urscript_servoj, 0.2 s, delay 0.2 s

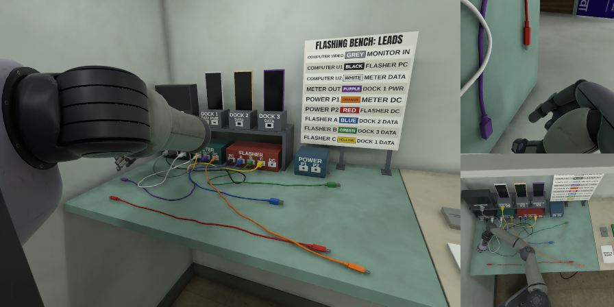R joints 66 26 115 53 -60 -80 -144, 581 -24 58, 40 57 -72, -82 58 1, 14, tips 12 21 105, 13 58 105, 5 36 63, -8 34 55. Torso joints 739. Base. Camera -268 -265 362, 94 -14 -33, -16 -99 -5
servoj([1.1568, 0.4613, 2.0021, 0.9259, -1.0428, -1.3993, -2.5099])
rq_move(212)
set_thumb([0.012, 0.021, 0.105])
set_index([0.013, 0.058, 0.105])
set_middle([0.005, 0.036, 0.063])
set_ring([-0.008, 0.034, 0.055])
set_torso([0.739])
set_base([0.000, 0.000, 0.0000])

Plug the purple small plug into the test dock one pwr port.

servoj([1.1461, 0.4503, 1.9979, 0.9052, -1.0479, -1.3724, -2.5166])
rq_move(213)
set_thumb([0.013, 0.021, 0.105])
set_index([0.013, 0.057, 0.106])
set_middle([0.005, 0.036, 0.062])
set_base([0.000, 0.000, 0.0002])
